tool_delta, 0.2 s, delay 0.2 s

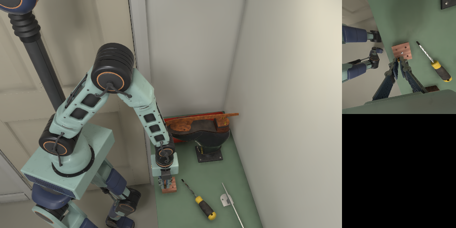R -24 1051 525, 0 100 0, 99 0 13, 8. Base. Camera 1891, 0 76 65, 100 0 0

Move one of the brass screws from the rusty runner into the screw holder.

R500501506500500500498 B500500500
